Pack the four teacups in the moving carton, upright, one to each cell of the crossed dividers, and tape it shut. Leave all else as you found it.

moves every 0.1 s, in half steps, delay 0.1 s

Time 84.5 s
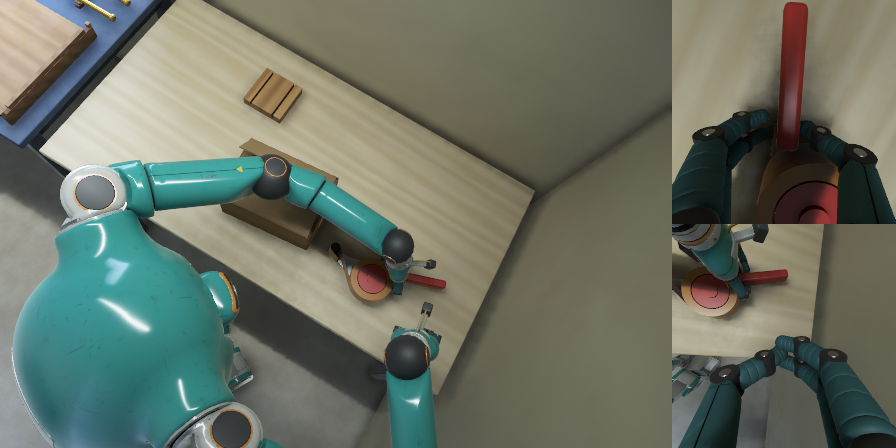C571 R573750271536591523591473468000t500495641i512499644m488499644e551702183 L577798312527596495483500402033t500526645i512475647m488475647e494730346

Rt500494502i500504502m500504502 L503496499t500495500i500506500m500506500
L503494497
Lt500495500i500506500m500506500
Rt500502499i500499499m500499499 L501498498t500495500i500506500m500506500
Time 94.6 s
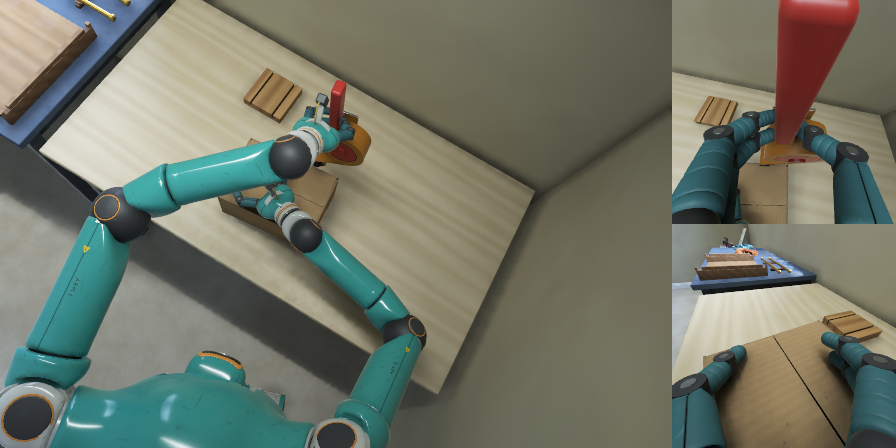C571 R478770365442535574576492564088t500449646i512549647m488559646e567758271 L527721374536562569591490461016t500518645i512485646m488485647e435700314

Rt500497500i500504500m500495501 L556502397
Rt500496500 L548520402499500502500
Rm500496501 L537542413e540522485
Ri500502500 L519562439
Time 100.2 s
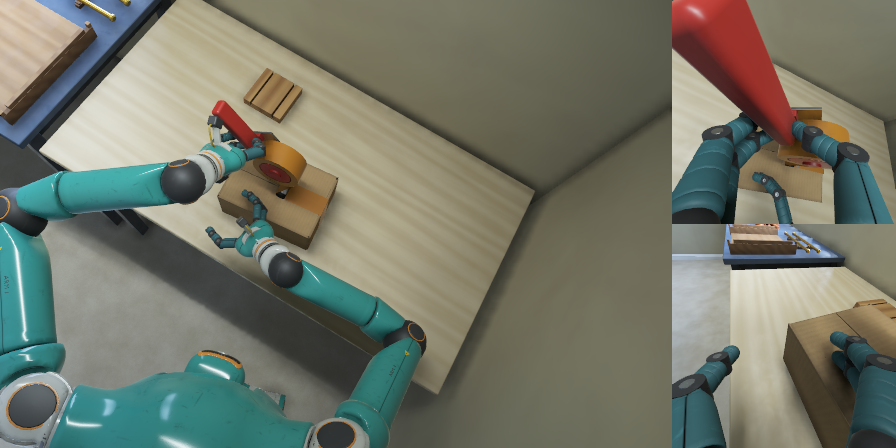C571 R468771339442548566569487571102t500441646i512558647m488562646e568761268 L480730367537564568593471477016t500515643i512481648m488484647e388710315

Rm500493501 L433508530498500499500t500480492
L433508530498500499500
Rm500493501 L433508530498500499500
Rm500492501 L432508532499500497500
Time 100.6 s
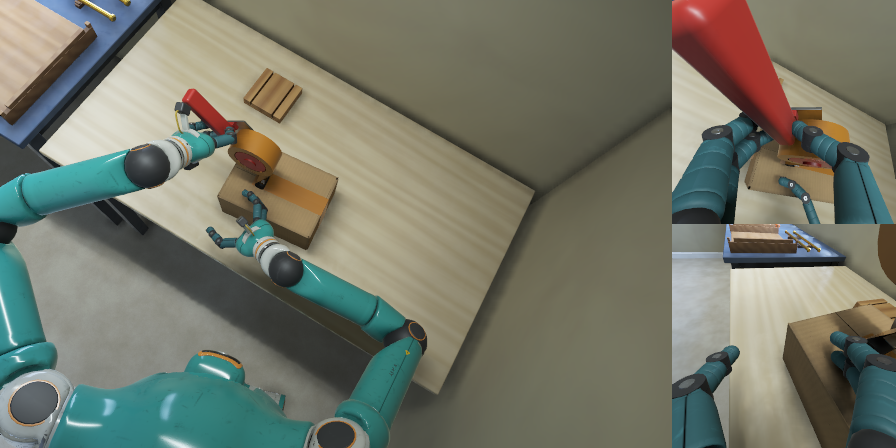C571 R468771339442548565569487571102t500441646i512558647m488561646e568760268 L465731373539564566592467477016t500516643i512481648m488484647e375711310

L433508530
Rm500492502 L441506527500500500500
Rm500491502 L451506522500500500500
L468506516
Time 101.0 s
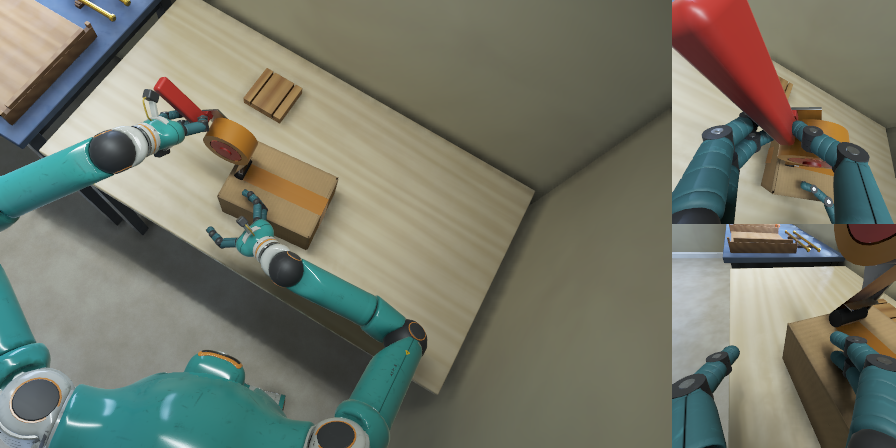C571 R468771339442548565569487571102t500441646i512558647m488561646e568760268 L452732379541563566591464477016t500516644i512481648m488484647e365711304

Rm500490502 L486504508
hold
R503518499
Rm500490501 Lt500480493i500530484
L499504504497502497500
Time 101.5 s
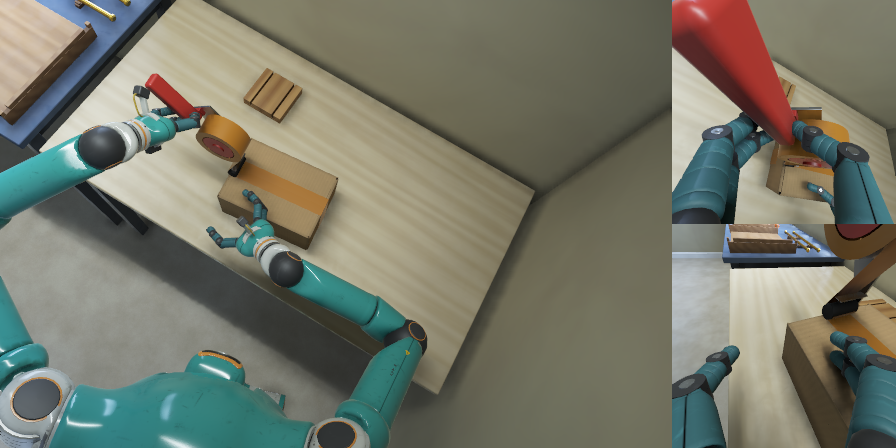C571 R468771339442548565569487571102t500441646i512558647m488560647e568760268 L449732380542563566590463477016t500516644i512481648m488484647e362711302

Rm500489501 L493506506496506483500
L484512509492510469500
L477512510491514456500t500478491i500528486m500522489
Rm500489501 L471512515490514447500
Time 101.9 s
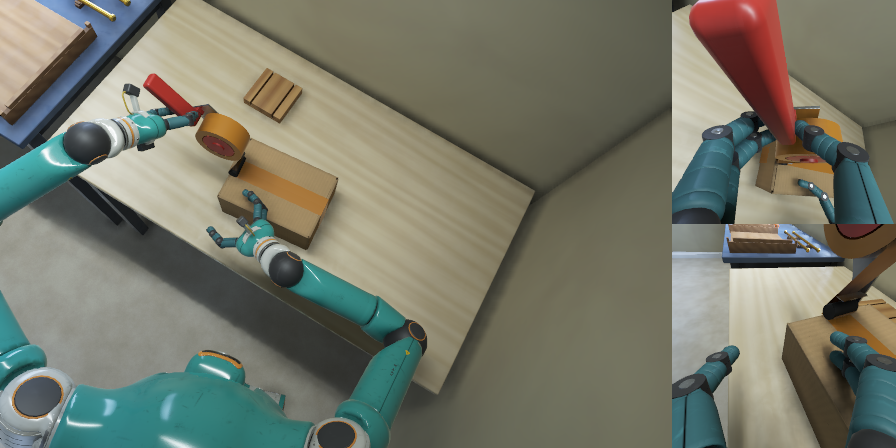C571 R468771340442548566569487571102t500441646i512558647m488560646e568760268 L447733381556557560581447475016t500518645i512484646m488487646e359714300

Rm500488501 L461510519490510443500t500475489i500524488m500520490
L452514525491504450500
L450524524493500461500t500472487i500520491m500518492
Rm500488502 L453534523492500469500
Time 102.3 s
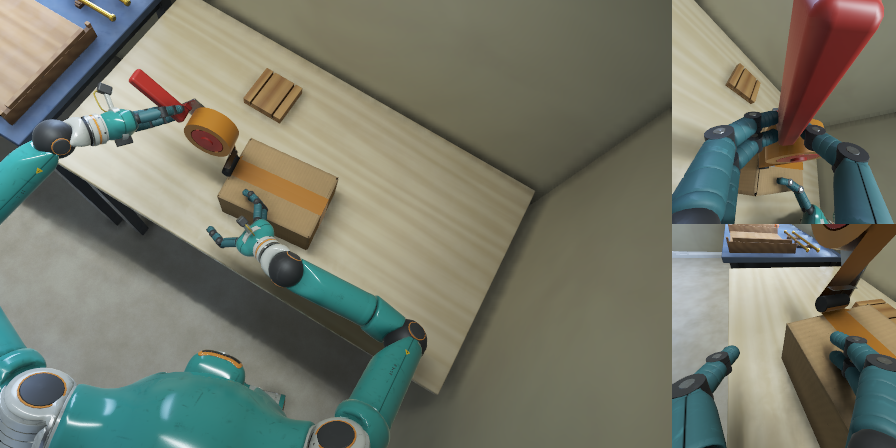C571 R468771340442548566569486571101t500441646i512558647m488559646e568760268 L438737385578535552553419476016t500521647i512488644m488489645e353726293

L454542521492500476500
L461548517491500478500
L474558512493500480500t500471486i500519491m500517493
Rm500487502 L486560508494500476500
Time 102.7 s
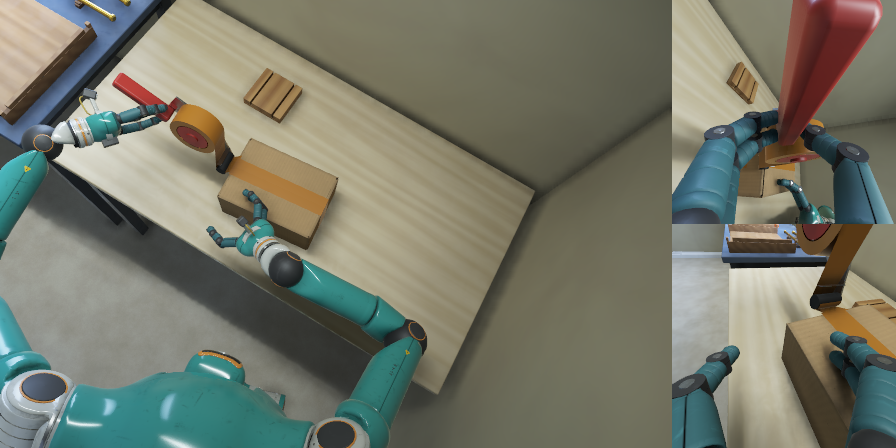C571 R468771340442548566569486571101t500441646i512558647m488559646e568760268 L429747389583524550537409481016t500521647i512488645m488488645e355740289

L492554505492498469500
L497542503492498465500
L502530501493498463500
L505518498494500472500i500518492m500517493
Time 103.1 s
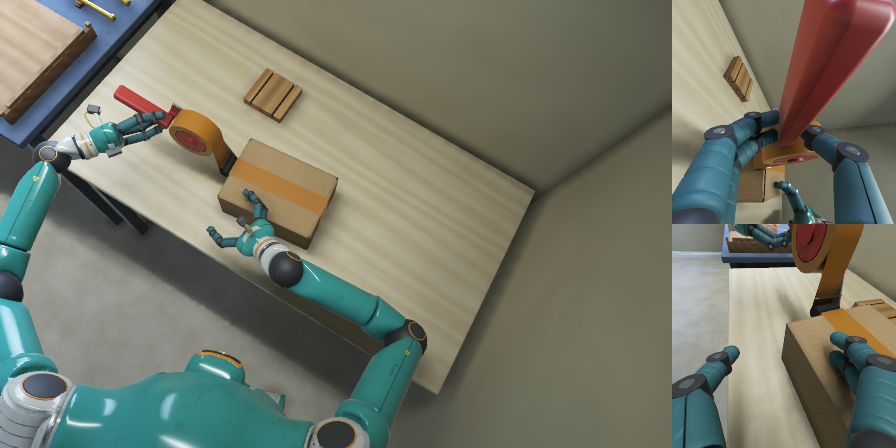C571 R468771340442548566569486571101t500441646i512558647m488559647e568760268 L427758390586508550517402486016t500521647i512488644m488488645e361753287

L507506498495500485500
Rm500486501 L507504498i500516493
L508510497499502497500
L510516497500502500500
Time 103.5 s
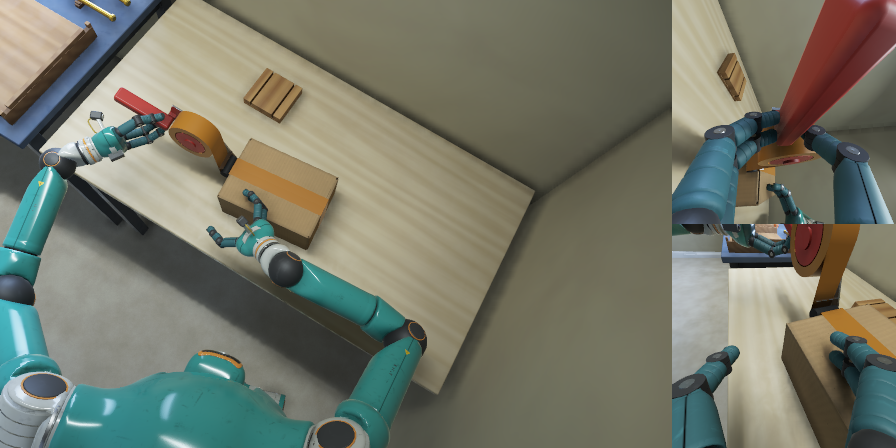C571 R468771340442548566569486571101t500441646i512558647m488559647e568760268 L427760390586501551509401488016t500521647i512489644m488487644e365758286

L510518497
L515506495502500505500
L525482490504500517500
L537460486509502527500i500515494
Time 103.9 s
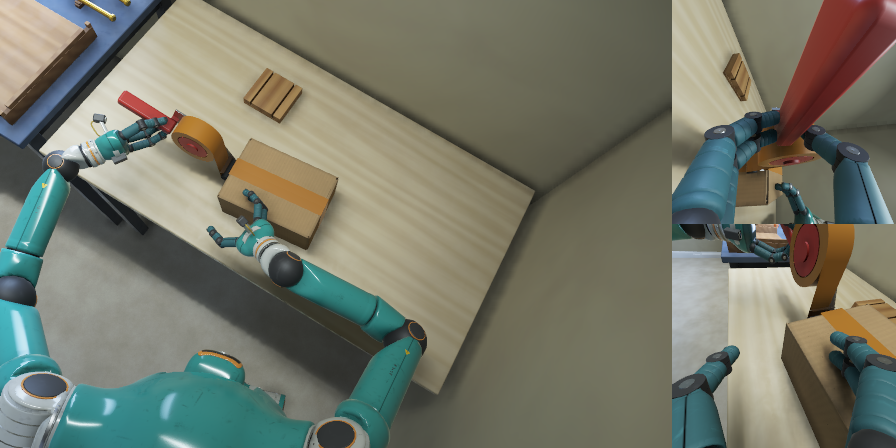C571 R468771340442548566569486571101t500441646i512558647m488559646e568760268 L428762389586504551514402485016t500521647i512489644m488487644e365759286

Rm500486502 L548450480513502535500
L552448477514502535500
L554450476514502531500
L552462477510500523500
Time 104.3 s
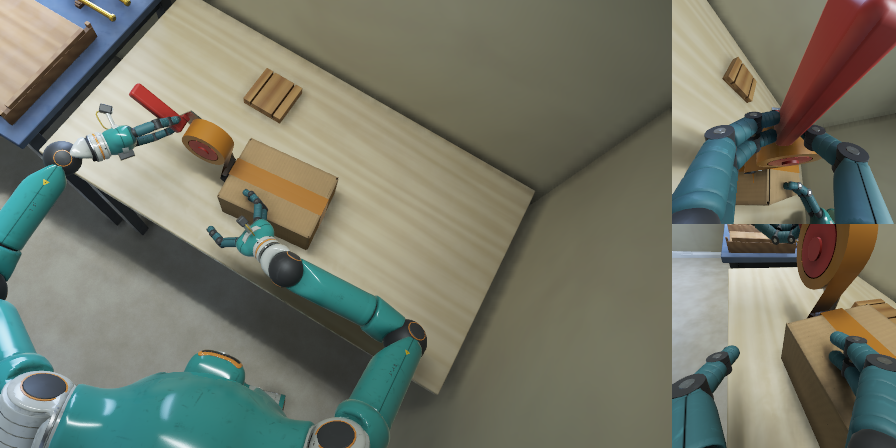C571 R468771340442548566569486571101t500441646i512558647m488559647e568760268 L437752386583522552539412475016t500521647i512489644m488486644e357747287

L541470481509500516500t500470485i500514495m500518494
R501506498 L526476486505500515500
R501484498m500485502 L513482494504500519500
R513460500490508505500 L502476501506500528500
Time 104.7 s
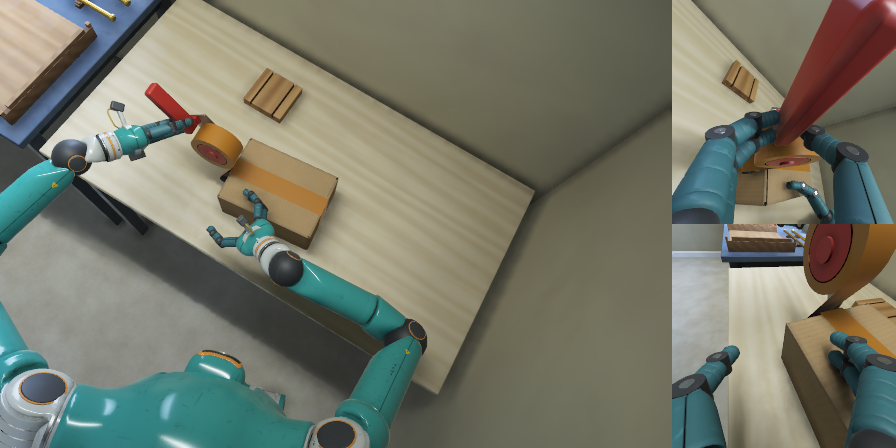C571 R469771340443550565569487571100t500441646i512558647m488556647e568760269 L443747383578532554553421469016t500520647i512488644m488485645e353734291

R538436506490518505500m500498500 L493458506509498540500t500470484i500516494m500520493
R567438508486530503500m500509499 L495430507511498545500
R594454512482544502500m500512498 L506406500510502547500t500473485i500519491m500522491
R608466513480552501500 L528398483506510541500
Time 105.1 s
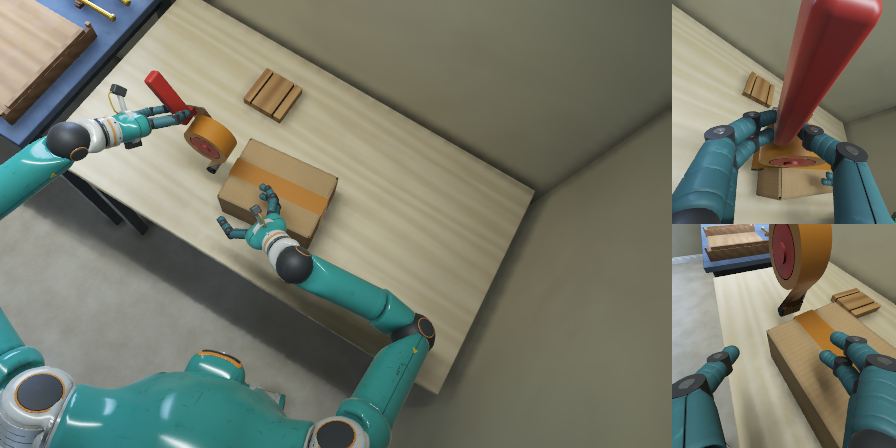C571 R480759341453554570581495558097t500441646i512558647m488551648e571755271 L443735384565550557575444464016t500518646i512486646m488484646e354718295

R613468513478554500500m500506499 L550408459499516536500
R612468515478552500500 L571430437495522535500
R614466515478552500500 L584454425494524532500
R614468515478554500500 L588474420493526529500
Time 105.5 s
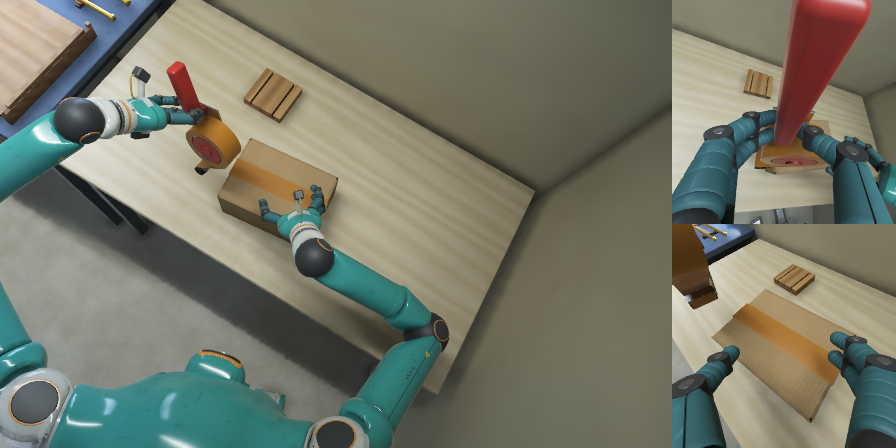C571 R505752344481566573597503522101t500441646i512558647m488558647e576748271 L455718374555567549582468453016t500518645i512486646m488484646e363704303

R611468516478554500500 L589488418491526529500
R611468516478552500500e526430510 L591498419491526529500
R612468515478552500500e537406505 L591504419492526527500
R608468515480550501500e532408501 L591508419490526526500
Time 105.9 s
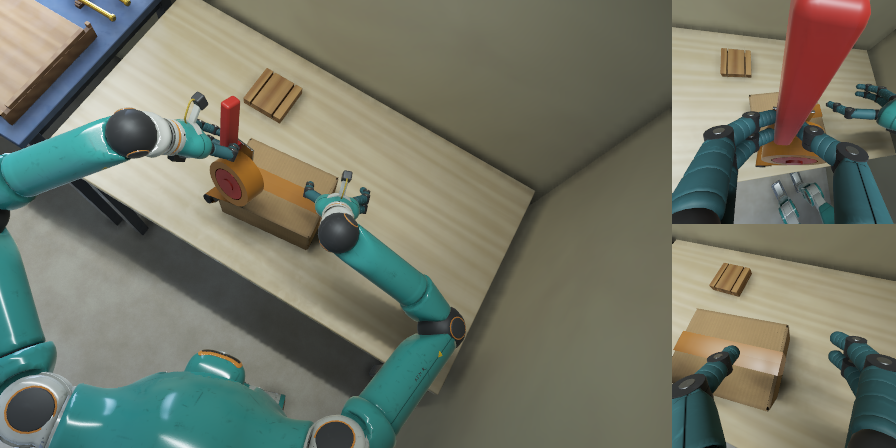C571 R531745348509577563598504481101t500441646i512558647m488559647e581737273 L475716355546581535577483439016t500518645i512486646m488484646e379696311

R593474514482544502500e522424500 L589512418490526526500
R573480510487534501500e513442500 L581516426489526524500
R551484506491522501500e506460500 L572516435490524520500
R528492504494512500500e503476499 L555512450492518514500
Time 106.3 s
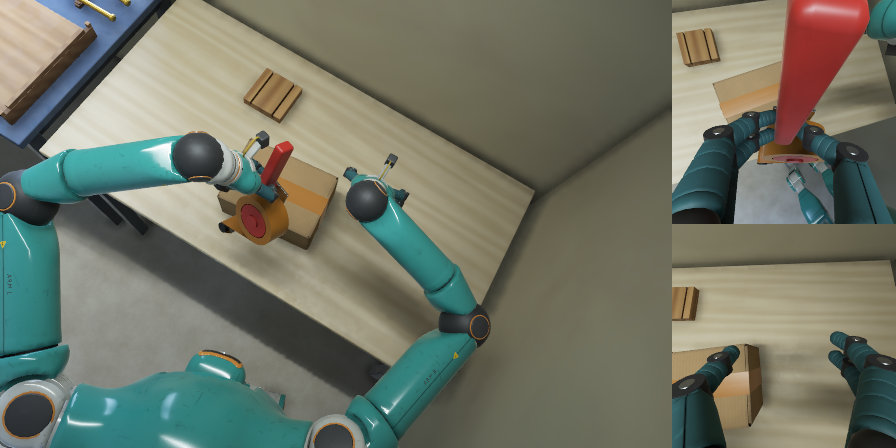C571 R550740350525584548588501453101t500441646i512558647m488559647e586720273 L493720338535591521566492425016t500518645i512486646m488484647e400691315

R510496502498506499500 L539508465495512509500
L520506482496506505500
R498502499 L508504490497504503500
hold
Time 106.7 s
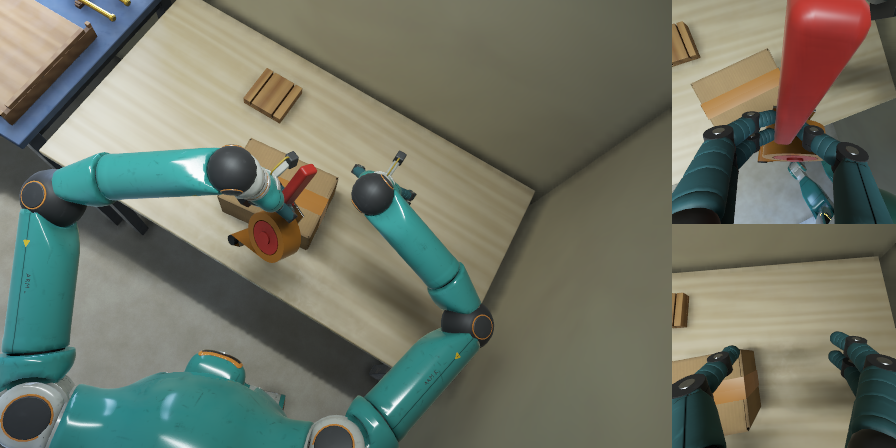C571 R553739350527585545586500449101t500441646i512558647m488559647e587716273 L501722331530594516560494421016t500518645i512486645m488484647e411690316

hold
R500500500 Lt500473486i500519492
L500498500
hold
hold
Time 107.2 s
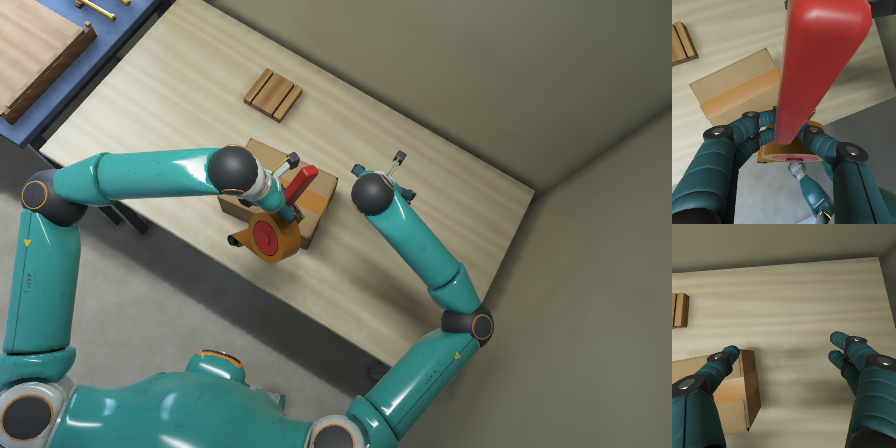C571 R553739350527585546586500449101t500441646i512558647m488559647e587716273 L501722331530594516560494420016t500518645i512486646m488484647e412690316

hold
L500498496499500502500
hold
hold
hold
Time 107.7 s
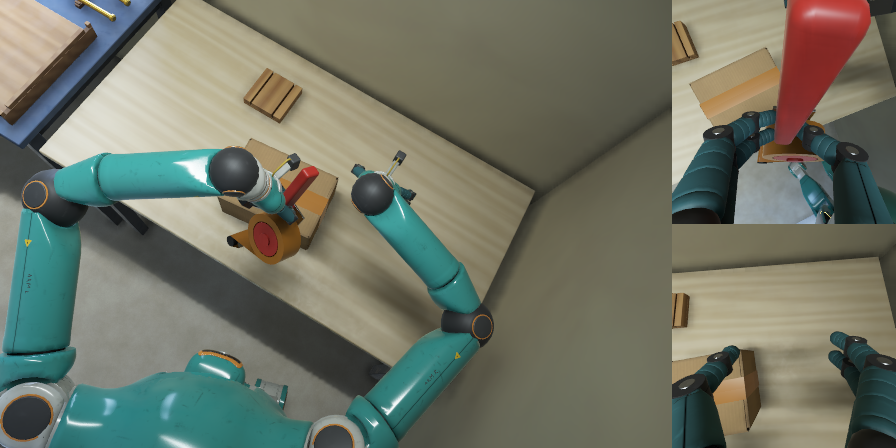C571 R553739350527585546586500449101t500441646i512558647m488559647e587716273 L501722330529594516560495420016t500518645i512486646m488484647e412689316

B501501498
B502504491
B505509481
B508513470
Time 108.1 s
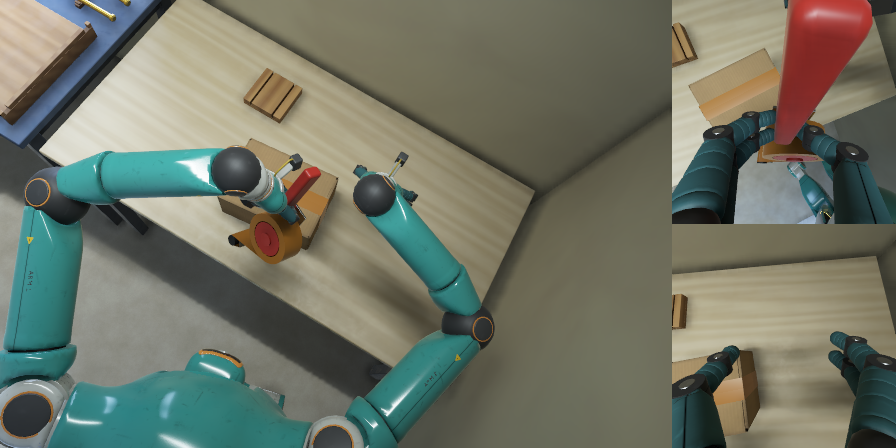C571 R554739349527585545585500448101t500441646i512558647m488559647e587716272 L502722331530594515558495419016t500518645i512486646m488484647e413689317

B511517460
B513522451
Li500518493m500523490 B515525443
B517527436
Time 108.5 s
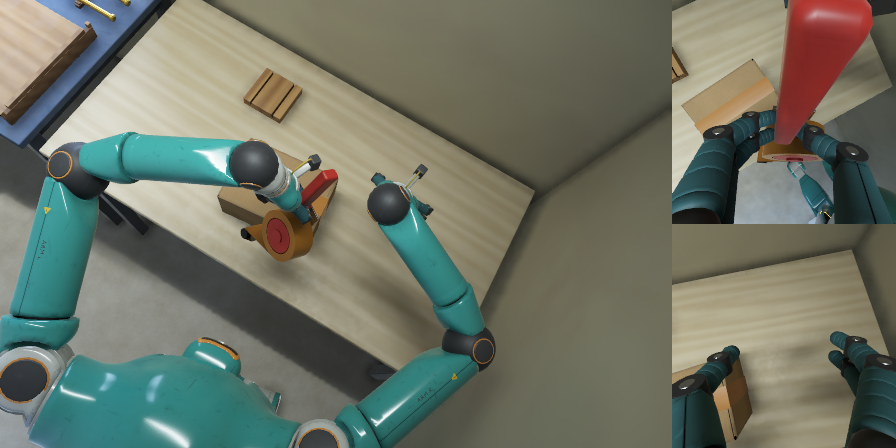C571 R564739343533585541578500437101t500441646i512558647m488559647e586716263 L510722331531594511547495412016t500518645i512486646m488484647e419689328

B519530431
B521531427
B522532423
B522533422
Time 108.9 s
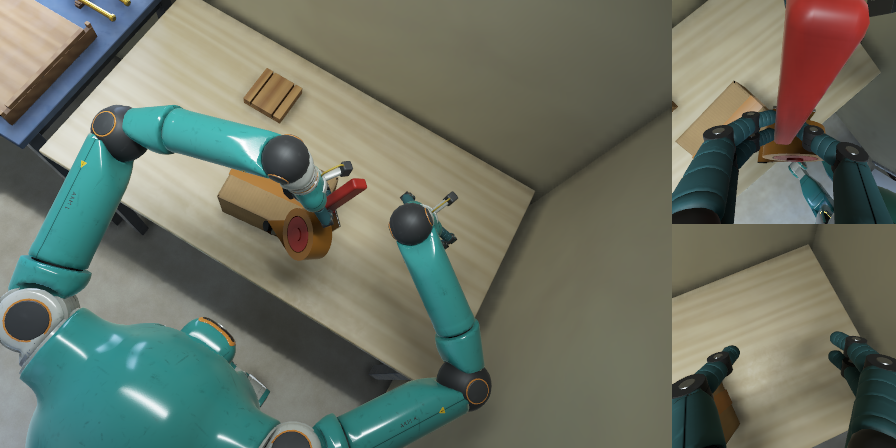C571 R579739330541585533562500421101t500441646i512558647m488559647e583717247 L523722330533594504527495404016t500518645i512485646m488484647e433689346

B521533423
B521532425
B520531428
B519529433
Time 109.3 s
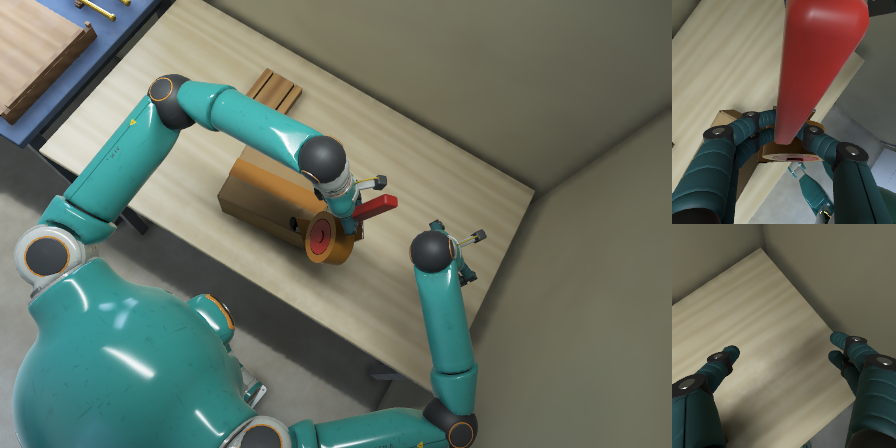C571 R591739312548585522542500409101t500441646i512558647m488559647e576716231 L537722325533594496504495400016t500518645i512485646m488484647e453689362

B517526439
B514523447
L499498497 B512519455
B510515463
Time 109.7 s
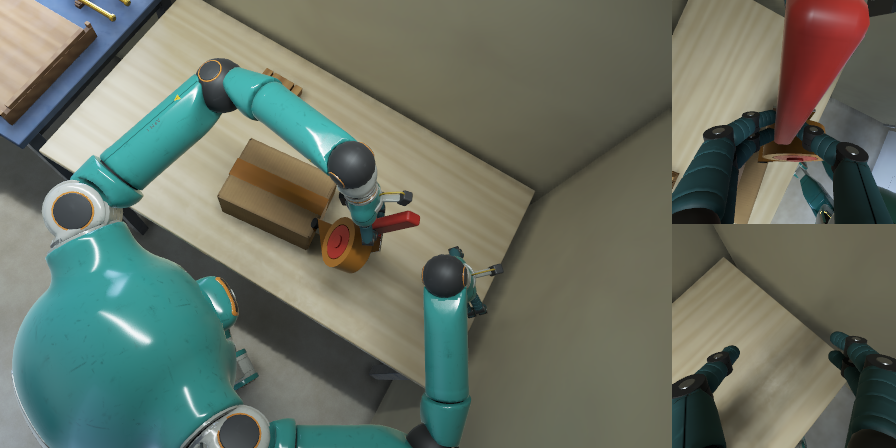C571 R597739297551585513525500403101t500441646i512558647m488559647e567717219 L547722320532594490486495401016t500518645i512485646m488484647e472689371

B507511473
B504507484
hold
hold
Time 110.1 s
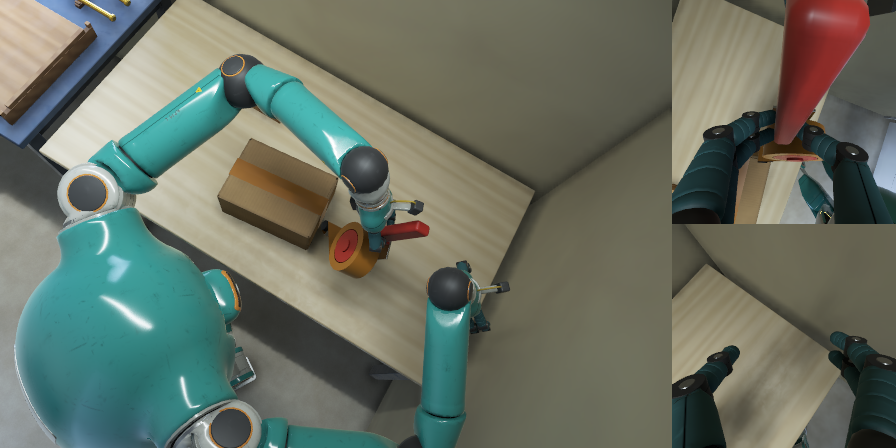C571 R599739291552585510518500402101t500441646i512558647m488559647e563717214 L550722317531594488479495402016t500518645i512485646m488484647e481689374

hold
hold
hold
L500520500499498502500
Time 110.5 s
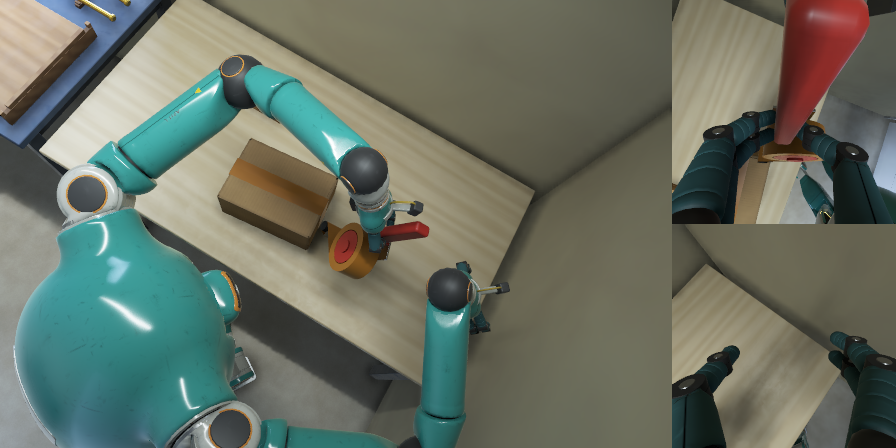C571 R599739291552585510518500402101t500441646i512558647m488559647e563716214 L550722317531594488479495402016t500518645i512485646m488484647e481689374

L500544500499496502500
L502572501499494502500
L504588501499494502500
L503602499499494502500
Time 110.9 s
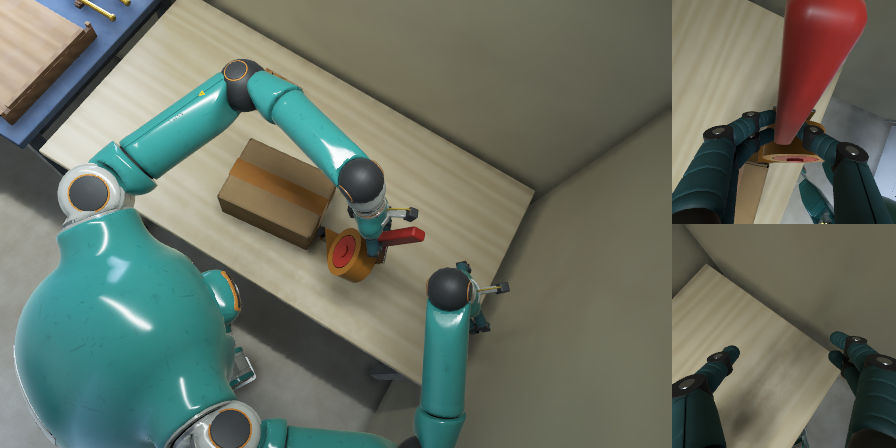C571 R599739291552585510518500402101t500441646i512558647m488559647e563716214 L551734317531594489482494402016t500518645i512485646m488484647e481694376

L503600499499492502500
L500586500499494502500
L504566500
L524550494500500504500i500517494m500523489
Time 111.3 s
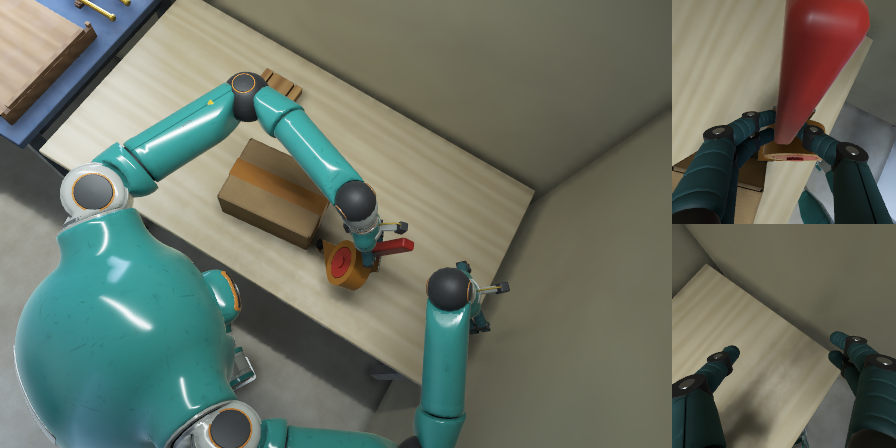C571 R599739291552585510518500402101t500441646i512558647m488559647e563717214 L551755317531595490486494401016t500518645i512485646m488484647e481706377

L546540492501500509500
L557536490499500508500
L557540490
L553546490
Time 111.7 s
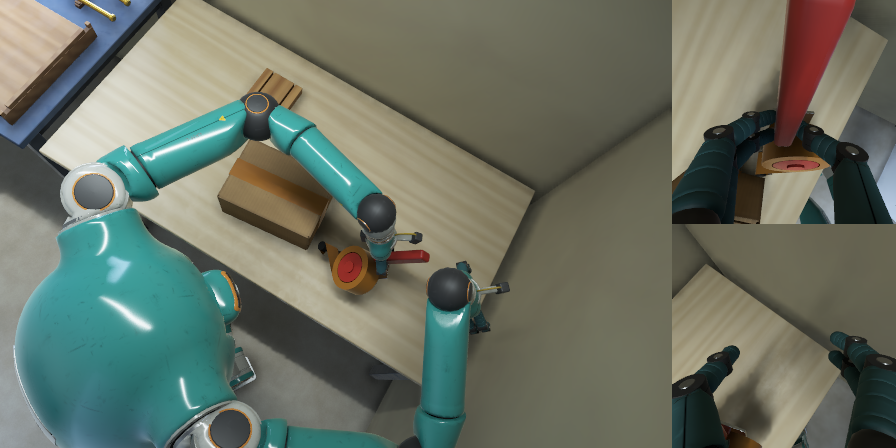C571 R599739290552585510518500402101t500441646i512558647m488559647e563716214 L561765315526596490487494401016t500518645i512485646m488484646e487711370

L548552491500500500500
L545558494
L541560494t500472485i500518492m500521492
L536562494499498497500
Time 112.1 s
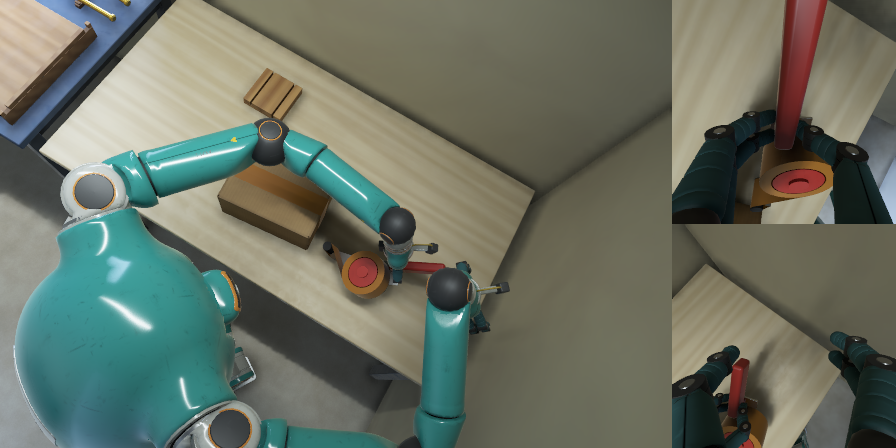C571 R599739291552585510518500402101t500441646i512558647m488559647e563716214 L572776313525596491486494401016t500518645i512485647m488485645e493717359

L529562496
L523560496
L519556496
L513546499
